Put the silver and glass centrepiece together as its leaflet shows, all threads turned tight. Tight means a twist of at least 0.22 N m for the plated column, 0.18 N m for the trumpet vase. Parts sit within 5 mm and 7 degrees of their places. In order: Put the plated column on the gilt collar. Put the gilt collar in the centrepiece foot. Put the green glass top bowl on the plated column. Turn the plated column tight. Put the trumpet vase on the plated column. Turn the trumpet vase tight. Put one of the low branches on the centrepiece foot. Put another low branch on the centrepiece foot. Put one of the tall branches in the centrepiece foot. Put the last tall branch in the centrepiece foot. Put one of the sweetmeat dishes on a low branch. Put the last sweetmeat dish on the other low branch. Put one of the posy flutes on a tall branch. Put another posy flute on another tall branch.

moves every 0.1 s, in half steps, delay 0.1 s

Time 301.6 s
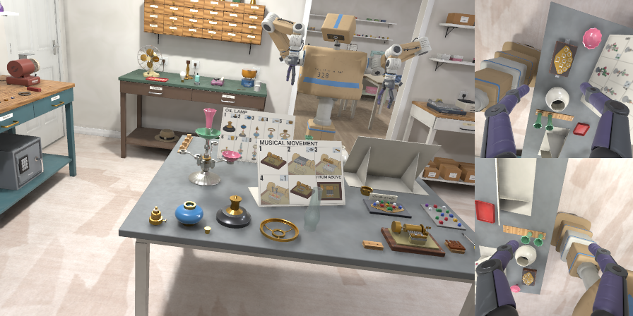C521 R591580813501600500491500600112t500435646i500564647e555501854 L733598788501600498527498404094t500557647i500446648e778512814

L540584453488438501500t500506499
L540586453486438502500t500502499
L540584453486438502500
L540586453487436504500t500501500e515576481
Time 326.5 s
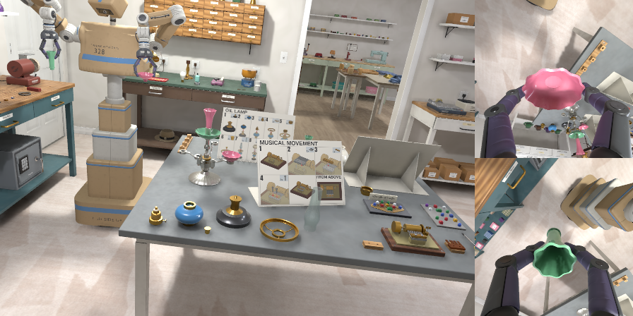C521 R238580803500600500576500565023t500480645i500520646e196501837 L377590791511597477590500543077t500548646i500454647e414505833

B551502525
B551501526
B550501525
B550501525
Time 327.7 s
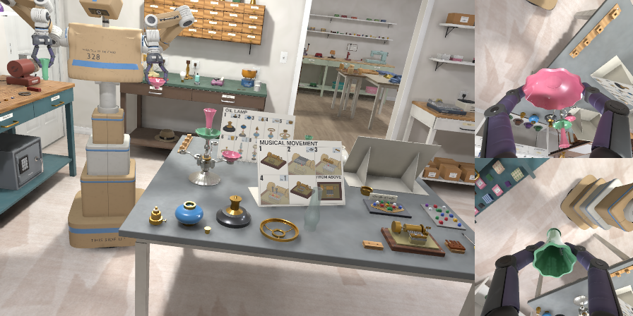C521 R264580729499600500560500580023t500480645i500520646e215501754 L403590747516597480579500561077t500548646i500454647e429505796

B541501521
B539501520
B539501519
B536500518
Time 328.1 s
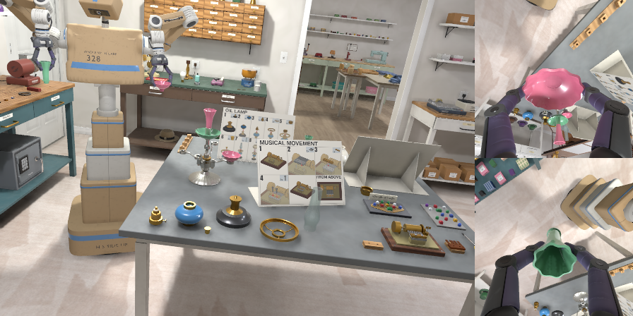C521 R274580709499600500555500583023t500480645i500520646e224501731 L412590736517597481575500566077t500548646i500454647e435505786

B535500517
B533501516
B531501516
B530500516
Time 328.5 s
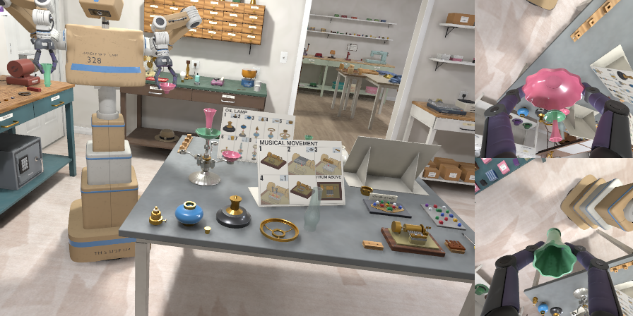C521 R283580693499600500551500586023t500480645i500520646e232501713 L419590727518597482572500570077t500548646i500454647e440505778

B527500514
B526501513
B523501511
B522500510
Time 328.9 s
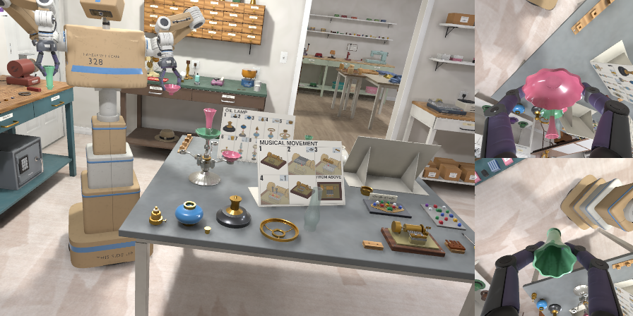C521 R292580680499600500547500588023t500480645i500520646e240501698 L426590720519597483569500573077t500548646i500454647e445505772

B520500510
B517500509
B515500508
B513500506
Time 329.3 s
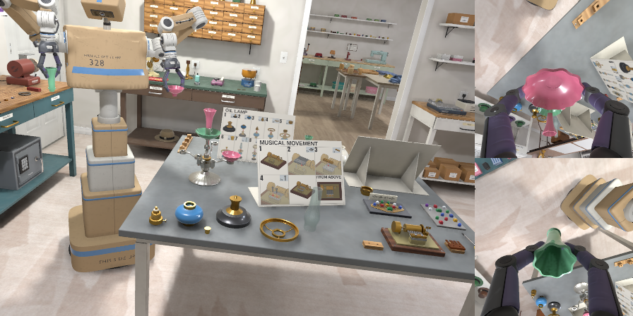C521 R298580672499600500545500589023t500480645i500520646e246501687 L431590715519597483566500575077t500548646i500454647e448505768

B510500505
B508500504
B506500503
B504500502
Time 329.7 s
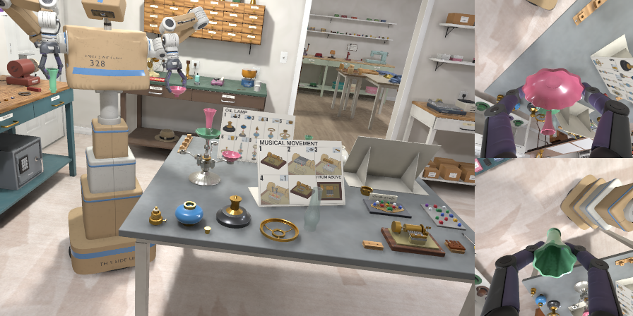C521 R301580667499600500543500590023t500480645i500520646e249501682 L434590713519597483565500576077t500548646i500454647e450505765

hold
hold
hold
L504516486500494500500
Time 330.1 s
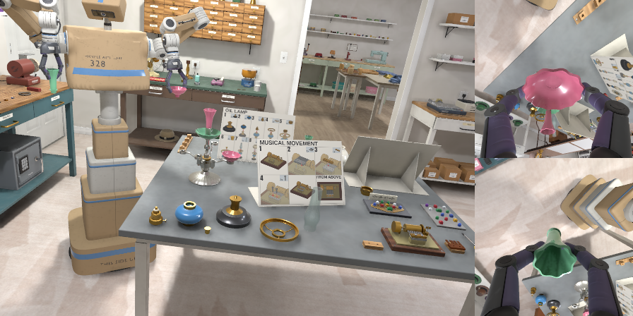C521 R302580666499600500543500590023t500480645i500520646e250501681 L434590712520597484565500576077t500548646i500454647e451505765

L509538466500490500500
L513558446500484500500
L515570437499480498500
L516574435498478499500
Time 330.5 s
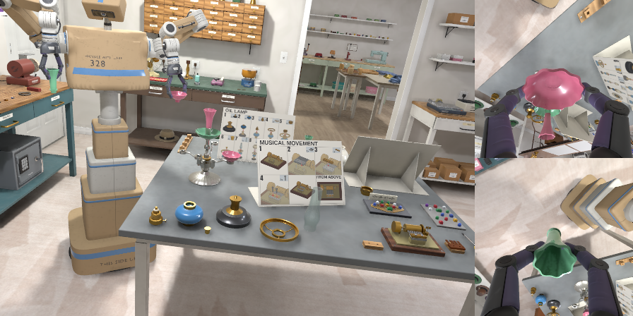C521 R302580666499600500543500590023t500480645i500520646e250501681 L436597706520597486560499580077t500548646i500454647e450509757

L516576433498478499500
L516576435497480497500e471556429
L516576435497480497500e466558433
L518574432495480497500e463564436
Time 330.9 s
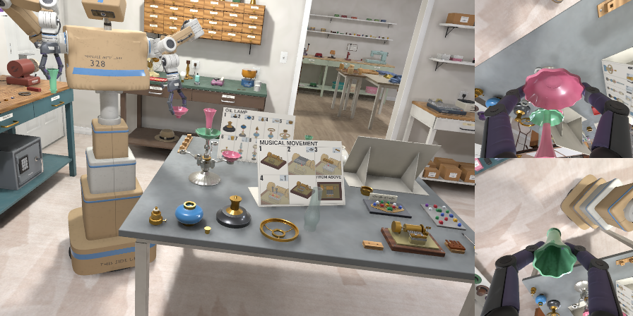C521 R302580666499600500543500590023t500480645i500520646e250501681 L440614692523597490546498589077t500548646i500454647e445520741

L518574432495480497500e462576440
L517570439495482497500e464586448
L518560449495484497500
L522542469498490499500
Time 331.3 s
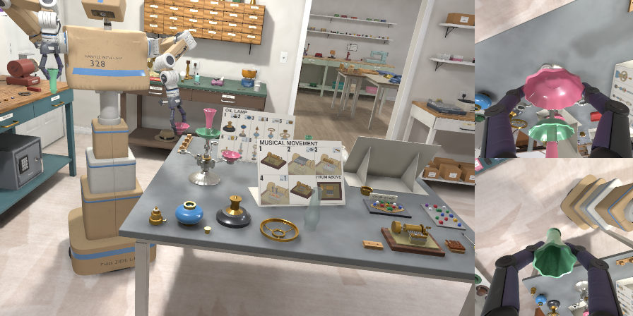C521 R302580666499600500543500590023t500480645i500520646e249501681 L444630677526596492533499594077t500548646i500454647e438535729

L525526484e490542488
L521514494
L516508499
hold
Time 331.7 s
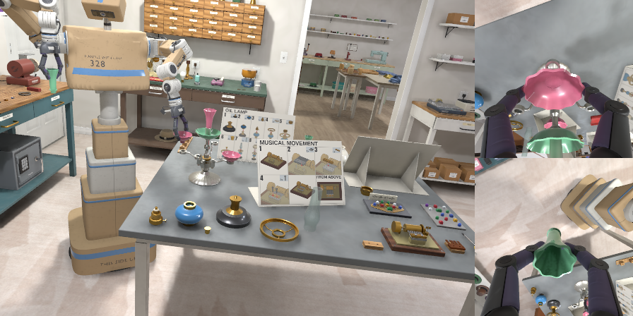C521 R302580666499600500543500590023t500480645i500520646e249501681 L449637672527596493529499596077t500548646i500454647e435544726

hold
L499498502
hold
L499500504
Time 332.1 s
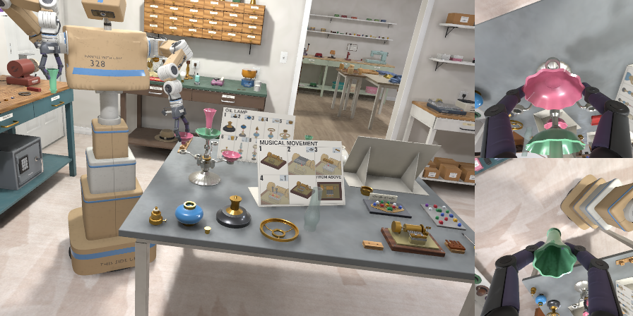C521 R302580666499600500543500590023t500480645i500520646e249501681 L450638672527596492529500596077t500548646i500454647e435545726

L499508504497500497500
L499520502
L499528502498500494500
L497526503498500494500
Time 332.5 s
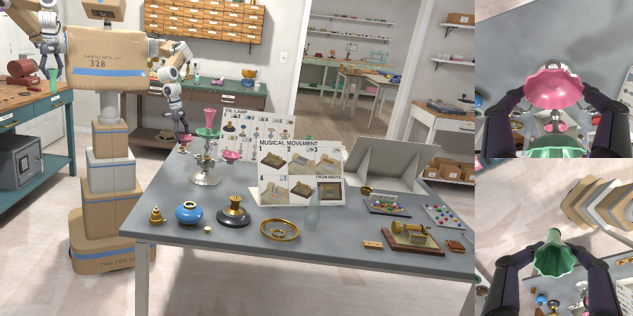C521 R302580666499600500543500590023t500480645i500520646e249501681 L450641672529595491529500596077t500548646i500454647e435547726

L497524503498500494500
L499518504499500496500
L501512504
L499510504e498522499
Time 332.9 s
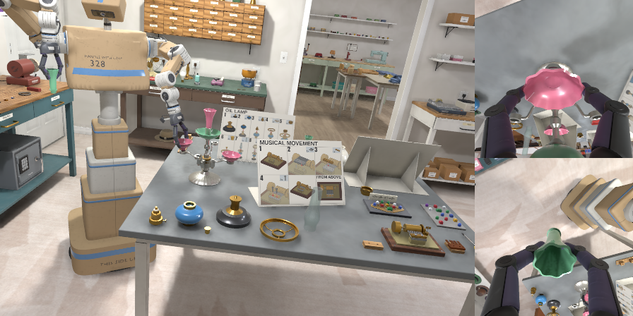C521 R302580666499600500543500590023t500480645i500520646e249501681 L449646672532594491529500596077t500548646i500454647e433551724

L501508502e498524501
L501510504e498524501
L501508502
L501510504
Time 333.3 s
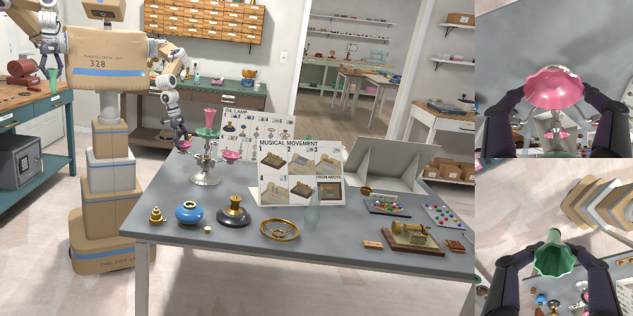C521 R302580666499600500543500590023t500480645i500520646e249501681 L449649672532594491529500596077t500548646i500454647e433554725

hold
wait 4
L501498504
L504498505
hold
